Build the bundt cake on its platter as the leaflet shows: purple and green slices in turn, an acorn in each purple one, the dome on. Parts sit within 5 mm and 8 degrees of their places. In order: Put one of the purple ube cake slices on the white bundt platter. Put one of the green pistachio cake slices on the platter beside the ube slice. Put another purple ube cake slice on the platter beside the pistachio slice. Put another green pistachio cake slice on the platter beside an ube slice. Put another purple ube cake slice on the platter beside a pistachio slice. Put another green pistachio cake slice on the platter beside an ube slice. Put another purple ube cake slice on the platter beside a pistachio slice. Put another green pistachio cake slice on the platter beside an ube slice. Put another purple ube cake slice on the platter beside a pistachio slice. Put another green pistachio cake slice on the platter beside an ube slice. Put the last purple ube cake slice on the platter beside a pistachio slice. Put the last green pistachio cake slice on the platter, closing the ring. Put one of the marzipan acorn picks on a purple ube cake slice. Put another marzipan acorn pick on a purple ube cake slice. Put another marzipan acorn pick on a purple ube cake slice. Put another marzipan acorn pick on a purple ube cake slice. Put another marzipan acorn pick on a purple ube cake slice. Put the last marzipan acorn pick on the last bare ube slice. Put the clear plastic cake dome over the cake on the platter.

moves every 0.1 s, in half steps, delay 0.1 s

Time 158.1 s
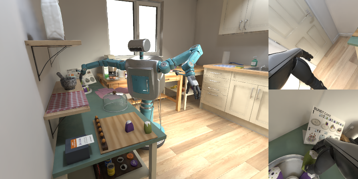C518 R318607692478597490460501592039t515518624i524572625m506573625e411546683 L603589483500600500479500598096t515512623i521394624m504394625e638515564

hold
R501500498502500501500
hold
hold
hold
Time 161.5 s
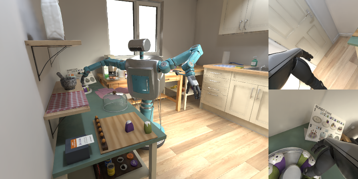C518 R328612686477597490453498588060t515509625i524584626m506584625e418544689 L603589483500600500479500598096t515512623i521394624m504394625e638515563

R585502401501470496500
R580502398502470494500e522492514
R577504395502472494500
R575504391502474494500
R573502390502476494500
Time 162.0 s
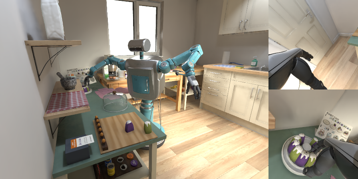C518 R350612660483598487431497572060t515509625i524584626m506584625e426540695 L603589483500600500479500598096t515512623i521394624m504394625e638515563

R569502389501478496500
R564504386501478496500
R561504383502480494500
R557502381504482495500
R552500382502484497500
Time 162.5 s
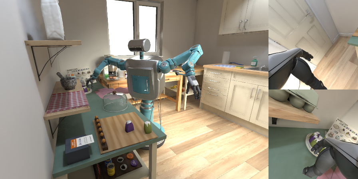C518 R370612627490599487417499555060t515509625i524584626m506584625e413544684 L603589483500600500479500598096t515512623i521394624m504394625e638515563

R547500381502486497500
R544502379502486497500
R541502376502486497500
R539500375504486498500e449540376
R538500374504488498500
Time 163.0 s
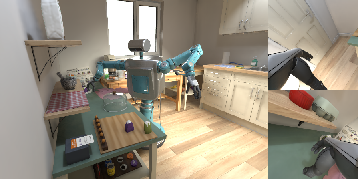C518 R382612598493599488411499545060t515509625i524584626m506584625e399553663 L603589483500600500479500598096t515512623i521394624m504394625e638515563

R537498376504488498500
R538500377502486497500
R543500378501484498500
R547502378503484500500e509496375
R553502380503482500500e518466374
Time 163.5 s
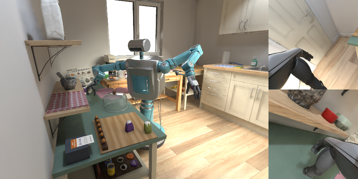C518 R392612565496600491406500533060t515509625i524584626m506584625e393561628 L603589483500600500479500598096t515512623i521394624m504394625e638515563

R557498385503482500500e527460381
R565498391503480500500e538466387
R574500396503478500500e547476395
R585500404503476500500e554488406
R594500413501474498500e558498414
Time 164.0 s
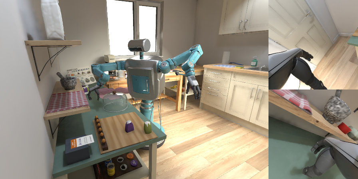C518 R409612534498600495401499516060t515509625i524584626m506584625e402553596 L603589483500600500479500598096t515512623i521394624m504394625e638515563

R601500423501474498500e561502423
R606500429503472500500e566504427
R612498436503472500500e571502433
R616500444503472500500e575502438
R617502452503472500500e577502445
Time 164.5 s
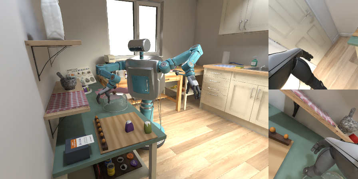C518 R440612512500600498401499489060t515509625i524584626m506584625e424553572 L603589483500600500479500598096t515512623i521394624m504394625e638515563

R612504458503474500500e577504452
R591508467501480498500
R564512477500486500500
R533508489500492500500e524516491
hold
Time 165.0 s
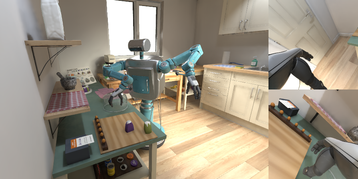C518 R463614504500600500404500471060t515509625i524584626m506584625e438555564 L603589483500600500479500598096t515512623i521394624m504394625e638515563

hold
hold
R500502500 B501501500
B504506500
B511516500
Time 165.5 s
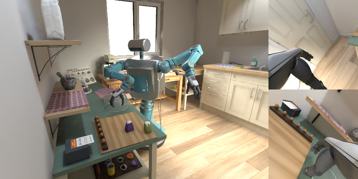C518 R464614503500600500405500470060t515509625i524584626m506584625e439556563 L603589483500600500479500598096t515512623i521394624m504394625e638515563

B519527500
B525536500
B530543500
B533548500
B534550501
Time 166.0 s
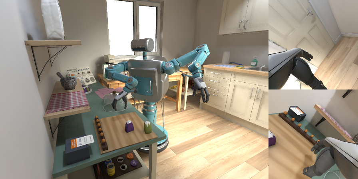C518 R474614483500600500405500470060t515509625i524584626m506584625e450556540 L613589463500600500479500598096t515512623i521394624m504394625e649515539

B533549501
B531545500
B527539500
B521531500
R499498502 B515521500
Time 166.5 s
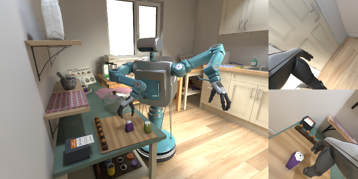C518 R487614455500600500405500470060t515509625i524584626m506584625e462556514 L626589435500600500479500598096t515512623i521394624m504394625e661515514

B507510500
hold
hold
hold
hold
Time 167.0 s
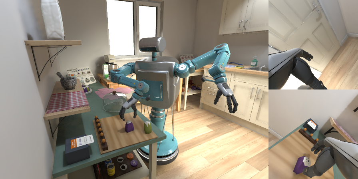C518 R489614451500600500405500470060t515509625i524584626m506584625e464556511 L628589431500600500479500598096t515512623i521394624m504394625e662515511

hold
hold
R500516503
R499536504e500530503
R500552503e501548506
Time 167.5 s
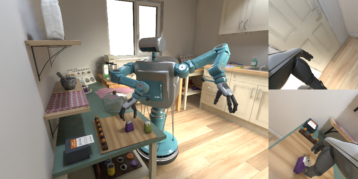C518 R489616451500600500405500470060t515509625i524584626m506584625e464559511 L628589431500600500479500598096t515512623i521394624m504394625e662515511

R499558502t500502500i500497500m500497500
R500550500t500505500i500495500m500495500
R500532500m500495500e505528506
R502516501t500504500i500495500m500495500e502522507
R500506500t500504500i500495500m500495500e499514504
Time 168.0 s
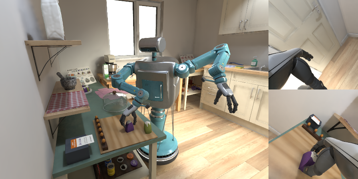C518 R489628451500600500405500470051t515513625i524580626m506580625e465568512 L628589431500600500479500598096t515512623i521394624m504394625e662515511

Rt500504500i500495500m500495500e499508502
Rt500501500i500499500m500499500
Rt501505499i499499499m500499499
Rt501510499i499497500m500497499
Rt501511499i499496500m500496499
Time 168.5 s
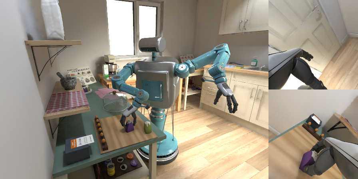C518 R489628451500600500405500470048t515514625i524577625m506577625e465569512 L628589431500600500479500598096t515512623i521394624m504394625e662515511

Rt500511499i500494500m500494499
Ri500493499m500493499
Rt500510499i500493499
hold
R500500503t501511498
hold
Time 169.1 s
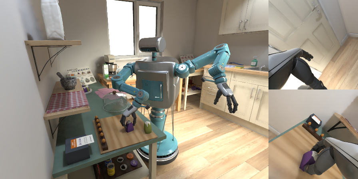C518 R489629451500600500405500470043t515517625i524575625m506575625e465569512 L628589431500600500479500598096t515512623i521394624m504394625e662515511

hold
hold
R500480500
R500454500
R498428499
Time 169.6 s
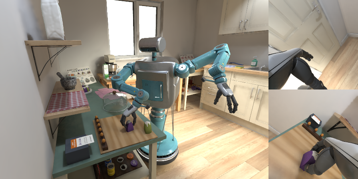C518 R489627451500600500405500470041t515518624i524574625m506575625e464569513 L628589431500600500479500598096t515512623i521394624m504394625e662515511

R500414500e489444495
R500420500e492434494
R500440500t500510499i499493499m500494499e495442496
R500468500500500500500e498466499
hold
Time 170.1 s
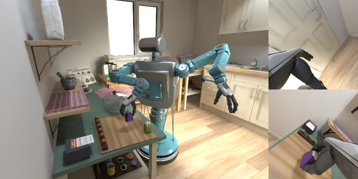C518 R489608451500600500405500470041t515518624i524574625m506574625e462555511 L628589431500600500479500598096t515512623i521394624m504394625e662515511

hold
hold
B499496499
B496488494
B491476488
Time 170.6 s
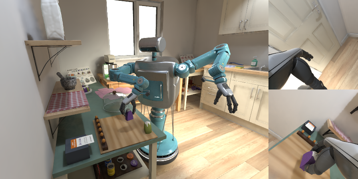C518 R488607452500600500405500470040t515518624i524573625m507573625e462554512 L627589431500600500479500598096t515512623i521394624m504394625e662515511

B487464483
B484454479
B481447476
B480443474
B480443474
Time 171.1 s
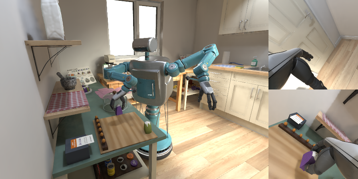C518 R466607474500600500403500476040t515518624i524573625m507573625e444554536 L603589444500600500485500599096t515512623i521394624m504394625e643515521

B480446475
B482452477
B486460480
B490470485
B493481491
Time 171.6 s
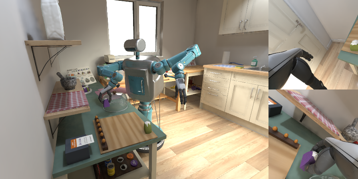C518 R436607510500600500401500486040t515518624i524573625m507573625e419554575 L570588466500600500495500600096t515512623i521394624m504394625e617515539

hold
hold
hold
hold
hold
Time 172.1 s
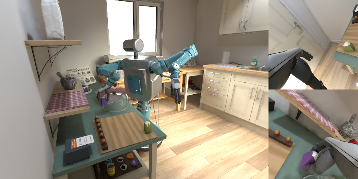C518 R434607513500600500401500487040t515518624i524573625m507573625e419554577 L567589467500600500496500600096t515512623i521394624m504394625e616515540

hold
Rt500511498i500496499
hold
hold
hold
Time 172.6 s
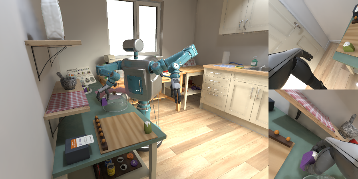C518 R434607513500600500401500487040t515518624i524573625m507573625e419554577 L567589468500600500496500600096t515512623i521394624m504394625e616515540

R477498515500502500500e481482513
R452496535500506500500e459474529
R431494561500510500500e439466549
R421496581500512500500e429464567
R419498594500514500500e429458580
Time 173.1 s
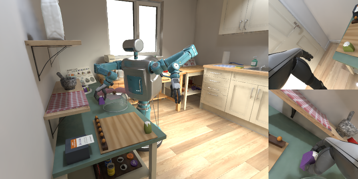C518 R425606520500600500400500491039t515519624i524573625m507573625e411549583 L567589468500600500496500600096t515512623i521394624m504394625e616515541

R423500602501514498500e433468588
R426498607503512500500e437484595
R430500610503510500500e443492605
R434500610502510501500
R436500612502510501500
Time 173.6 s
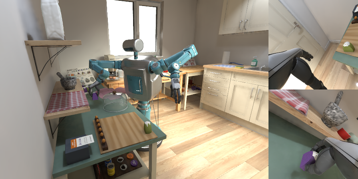C518 R405606547500600499400500502039t515519624i524573625m507573625e393542608 L567589468500600500496500600096t515512623i521394624m504394625e616515540

R437498613503508500500
R440498615501506498500t502510499e480500632
R445500616500506500500e492502636
R446500617e507510639
R446500617503504500500e520518641
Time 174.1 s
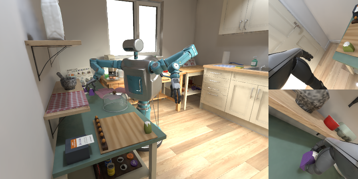C518 R388606578500600499400500509039t515519624i524573625m507573625e386543642 L567589468500600500496500600096t515512623i521394624m504394625e616515540

R449500617503506500500
R451500618502506501500
R450500619500506500500
R450500619500506500500
R448500618500508500500
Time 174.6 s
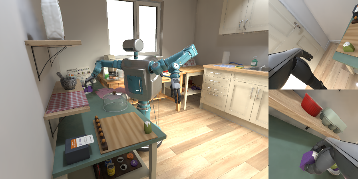C518 R373606613501600500401501514040t516519625i524573625m507573625e401552686 L567589468500600500496500600096t515512623i521394624m504394625e616515540

R445500616502510501500
R442498616502512501500t500510498e575526567
R440500615502514501500e567522551
R437500613500516500500e553518536
R432500609500518500500e536512522
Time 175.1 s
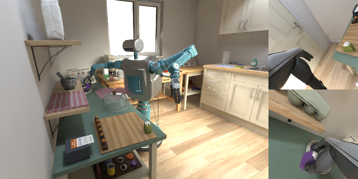C518 R359606641500600500403500523040t516519624i524573625m507573625e417557701 L567589468500600500496500600096t515512623i521394624m504394625e616515541

R429500607502518501500e521506513
R423500602502520501500e503500502
R418498599500524503500e486496492
R411498591500526503500e469494482
R405498582502526501500e451486469
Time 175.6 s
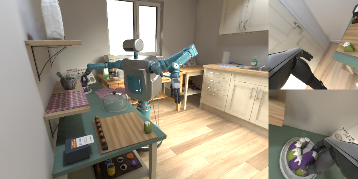C518 R339606670501600500408501540040t516519624i524573625m507573625e421559703 L567589468500600500496500600096t515512623i521394624m504394625e616515540

R398498564502524501500e433480449
R395498545500522503500
R415498522500516503500
R442500505503510502500
R468498496
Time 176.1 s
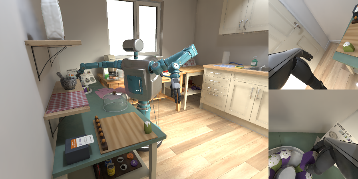C518 R313606686501600499419501558039t516519624i524573625m507573625e403553688 L567589468500600500496500600096t515512623i521394624m504394625e616515540

R485498497500502503500
hold
hold
hold
R498500499
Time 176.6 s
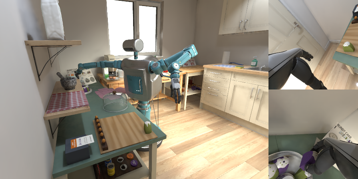C518 R310606686500600500420500560039t516519624i524573625m507573625e402552687 L567589468500600500496500600096t515512623i521394624m504394625e616515540

hold
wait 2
Rt499510498i500495499m499495498
hold
R501498498
hold
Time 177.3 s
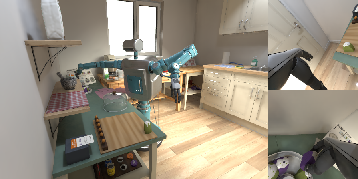C518 R310606686500600500420500560039t515518624i524573625m506573625e401552686 L567589468500600500496500600096t515512623i521394624m504394625e616515540

hold
hold
R498516499
R500534497503500500500
R500552497
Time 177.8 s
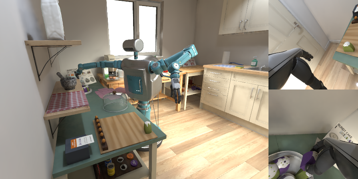C518 R310608685500600500420500560039t514518624i524573625m506573625e401552686 L567589468500600500496500600096t515512623i521394624m504394625e616515540

R500562500
R503566500
R504560501
R504544501
R503528500t501508499i500497500m500496499
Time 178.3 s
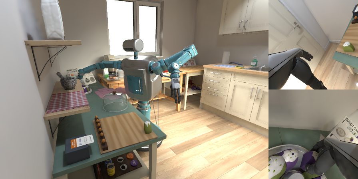C518 R310625685500600501420499560039t514518624i524573625m506573625e399553683 L567589468500600500496500600096t515512623i521394624m504394625e616515540

R503514500t500503500i500499500m500499500
R500506500t500499500i500501500m500501500
Rt500499500i500501500m500501500
Rt500498500i500502500m500502500
Rt500498500i500502500m500502500
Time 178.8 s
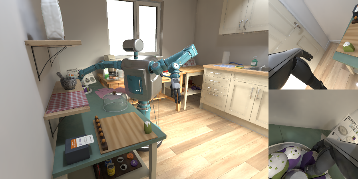C518 R311627685500600501420499560043t514516624i524574625m506575625e398554682 L567589468500600500496500600096t515512623i521394624m504394625e616515540

Rt500495500i500506500m500506500
Ri500506500
Rt501497500
Rt501499500m500502500
R500496500t501499500i499502500m500502500
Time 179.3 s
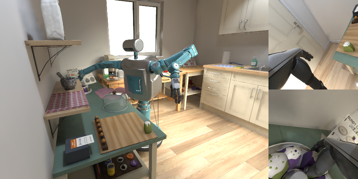C518 R311627685500600501420499560054t514512624i524581625m506581625e398554682 L567589468500600500496500600096t515512623i521394624m504394625e616515540

R500476500t500497500i499503500m500503500
R503450500
R514416498500496500500t500498500i500502500
R529396491500490500500
R559400477498476499500e564516564
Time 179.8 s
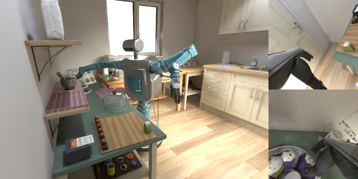C518 R313613684500600501419499558060t515509624i524584625m506584625e402553687 L567589468500600500496500600096t515512623i521394624m504394625e616515540

R588418458500462500500e578528570
R604446435500452500500e578532562
R607470418498446499500e571526549
R606490406500442497500e557522537
R602500401500442497500e547516527
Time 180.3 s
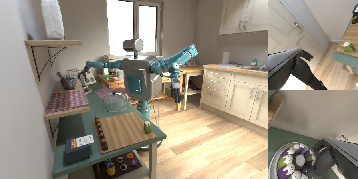C518 R337597669498600501403498522060t515509624i524584625m506584625e421559703 L567589468500600500496500600096t515512623i521394624m504394625e616515540

R597502395500442497500e533510519
R595502391498442496500e517506510
R590502385498442496500e500502503
R584502383500444497500e483496493
R577502378500446497500e463490486
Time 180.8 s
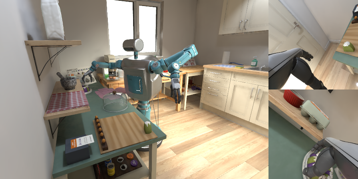C518 R362597641498600501404498470060t515509624i524584625m506584625e428561707 L567589468500600500496500600096t515512623i521394624m504394625e616515540

R572502374497446498500e448484472
R566504370498448499500e432478460
R561502369500450497500e419470445
R555502367500452497500e412466428
R549500365498454499500
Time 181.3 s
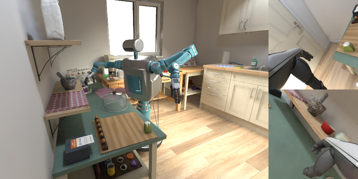C518 R379597607498600501429499430060t515509624i524584625m506584625e413556698 L567589468500600500496500600096t515512623i521394624m504394625e616515541

R547500365498458499500
R545502364500460497500
R543502363498460499500
R545500364498460499500e449466371
R547500365498462499500e463468368
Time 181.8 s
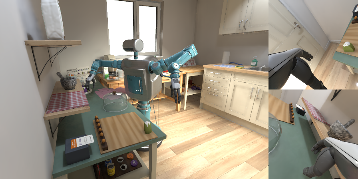C518 R392597571499600500460500408060t515509624i524584625m506584625e391546669 L567589468500600500496500600096t515512623i521394624m504394625e616515540

R548498367497464500500e477474366
R556502370498466499500e489484366
R563500373498468499500e502490365
R574500378498468499500e513496371
R586500387497468500500e524500376
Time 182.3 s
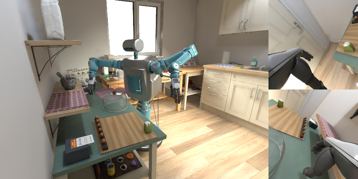C518 R407597536499600501492500400060t515509624i524584625m506584625e386540633 L567589468500600500496500600096t515512623i521394624m504394625e616515540

R596500397497470500500e534500383
R606500409498474499500e542502389
R615500421498476499500e548500401
R622500431497476500500e555502404
R629500446498478499500e559502412
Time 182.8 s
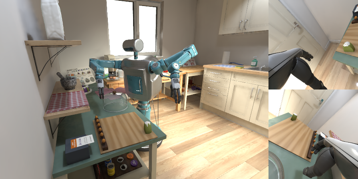C518 R435597512500600500518500402060t515509624i524584625m506584625e396540602 L567589468500600500496500600096t515512623i521394624m504394625e616515540

R634502457500482500500e562504422
R637500469500484500500e566498430
R639504480498484499500e569498436
R631518494498486499500
R616534504498488499500e555538456
